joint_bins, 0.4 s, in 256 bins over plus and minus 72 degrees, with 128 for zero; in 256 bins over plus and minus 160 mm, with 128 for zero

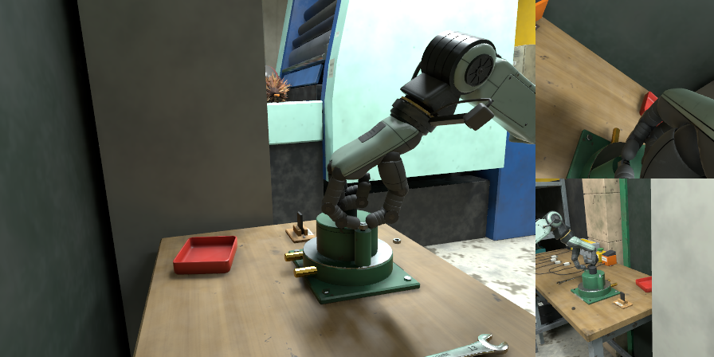R joints -21 23 90 -24 -84 27, 688 153 916, -2 -10 -99, 98 -22 0, 0, tips 22 42 129, 24 69 130, 8 53 82, -13 49 73. Torso joints 693. Camera 896 643 1110, -14 -97 -21, -99 15 -5

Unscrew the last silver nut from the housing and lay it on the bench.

140 125 133 165 139 68 0 128 128 128 128 128 128 128 129 125 128 129 125 128
